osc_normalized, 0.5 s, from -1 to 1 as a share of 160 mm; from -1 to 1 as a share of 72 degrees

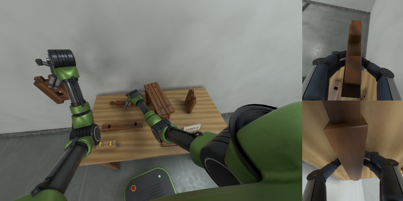R 750 -25 788, 19 43 -88, -92 40 0, 43, tips 0 -31 146, 12 30 147, -12 30 147. L 692 313 1183, 7 67 -74, 99 -11 0, 20, tips 0 19 144, 12 -18 145, -12 -18 146. Base. Camera 108 -26 1577, 59 -22 -78, -35 -94 0

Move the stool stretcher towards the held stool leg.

[-0.002, -0.002, 0.005, 0.000, 0.000, 0.000, 0.73, 0.000, 0.139, -0.070, 0.000, -0.101, -0.044, 0.000, -0.100, -0.043, 0.090, -0.194, -0.536, 0.011, 0.000, -0.445, 0.92, 0.000, 0.007, 0.006, 0.000, 0.000, 0.000, 0.000, 0.008, -0.006, 0.000, 0.000, 0.000]
